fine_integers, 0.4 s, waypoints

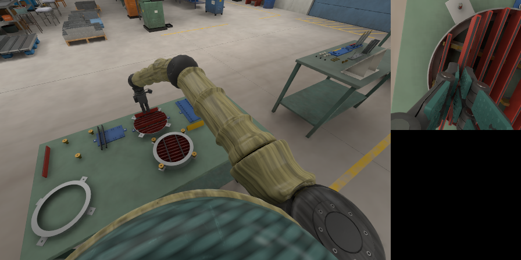R 989 -32 79, -1 0 -100, -100 -9 1, 5. Base. Camera 121 -32 775, 60 -27 -76, -41 -91 0
98936,-3215,7917,23148,-21130,-20,519,0,0,0

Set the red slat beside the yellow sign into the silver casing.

98983,-3435,7846,23148,-21118,-18,2,9,1,-1
